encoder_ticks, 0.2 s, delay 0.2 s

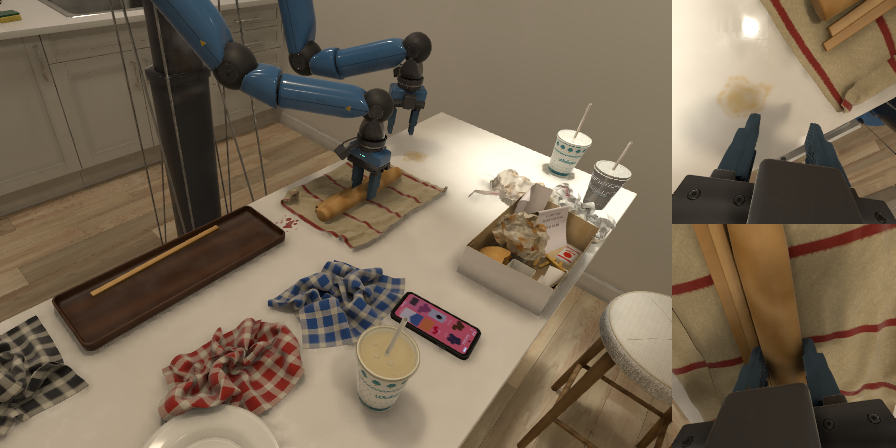R joints -36 33 56 0 -88 -53, 521 106 946, 1 0 -100, 100 -1 1, 39. L joints 20 7 106 0 -113 -65, 447 345 1012, 1 0 -100, -71 -70 0, 50. Torso joints 838. Base. Camera 1043 -650 1560, -49 61 -63, 73 67 9
1636,2420,2680,2047,1049,1440,39,2272,2127,3253,2053,767,1311,50,838,0,0,2048

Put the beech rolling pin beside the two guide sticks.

1636,2421,2680,2047,1047,1440,50,2272,2127,3253,2053,767,1311,50,838,0,0,2048
